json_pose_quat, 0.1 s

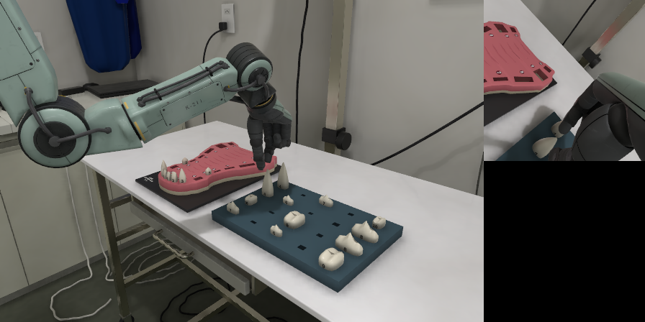R 605 -2 885, -1 1 -100, 86 51 0, 12, tips 19 34 148, 21 77 150, 8 52 90, -13 48 80. Camera 138 -660 1209, 48 79 -38, 85 -53 -3
{"arm": {"position": [0.605, -0.002, 0.885], "rotation": [0.006, -0.495, -0.869, -0.002], "gripper": 0.012, "thumb": [0.019, 0.034, 0.148], "index": [0.021, 0.077, 0.150], "middle": [0.008, 0.052, 0.090], "ring": [-0.013, 0.048, 0.080]}}

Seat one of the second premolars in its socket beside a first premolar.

{"arm": {"position": [0.620, -0.035, 0.877], "rotation": [-0.001, -0.590, -0.807, -0.002], "thumb": [0.019, 0.035, 0.149], "index": [0.021, 0.078, 0.150], "middle": [0.008, 0.052, 0.089]}}
